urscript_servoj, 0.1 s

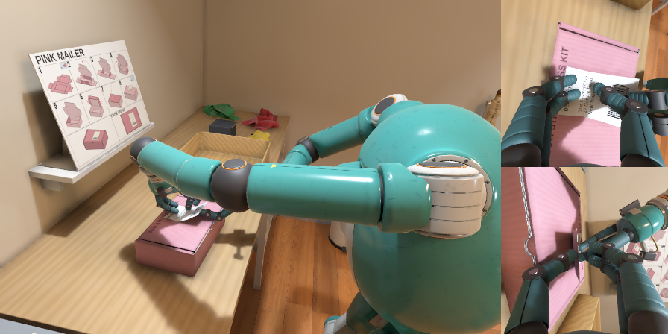R joints 56 38 -67 119 163 71 -95, 525 -15 123, 91 28 -31, 32 -1 95, 16, tips 0 -20 146, 12 15 147, -12 13 146. L joints 94 21 -71 37 111 -77 39, 590 -24 99, -15 -44 -88, -97 -11 22, 20, tips 0 21 146, 12 -19 147, -12 -13 145. Torso joints 461. Base. Camera 240 730 635, 18 -88 -44, -97 -23 7
servoj([0.9735, 0.6688, -1.1673, 2.0779, 2.8446, 1.2412, -1.6599]) # right
rq_move(222) # right
set_thumb([0.000, -0.020, 0.146]) # right
set_index([0.012, 0.015, 0.147]) # right
set_middle([-0.012, 0.013, 0.146]) # right
servoj([1.6334, 0.3680, -1.2410, 0.6451, 1.9383, -1.3472, 0.6814]) # left
rq_move(214) # left
set_thumb([0.000, 0.021, 0.146]) # left
set_index([0.012, -0.019, 0.147]) # left
set_middle([-0.012, -0.013, 0.145]) # left
set_torso([0.461])
set_base([0.000, 0.000, 0.0000])

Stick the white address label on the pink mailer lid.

servoj([0.9666, 0.6693, -1.1705, 2.1066, 2.8347, 1.2640, -1.6657]) # right
rq_move(195) # right
set_thumb([0.000, -0.027, 0.145]) # right
set_index([0.012, 0.021, 0.147]) # right
set_middle([-0.012, 0.021, 0.147]) # right
servoj([1.6218, 0.3581, -1.2431, 0.6324, 1.9356, -1.3407, 0.6673]) # left
rq_move(174) # left
set_thumb([0.000, 0.023, 0.146]) # left
set_middle([-0.012, -0.050, 0.151]) # left
set_torso([0.460])
set_base([0.000, 0.000, -0.0001])
